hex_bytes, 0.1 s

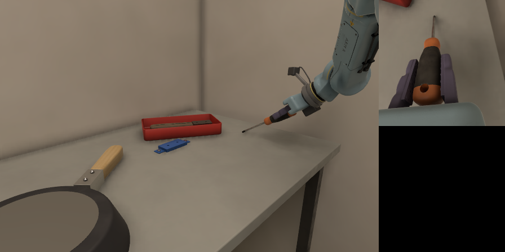R 280 202 740, -53 64 56, 72 0 69, 32. Camera 293, 0 31 95, 100 1 0

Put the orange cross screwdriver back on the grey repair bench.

76A7FE831800800800FFF
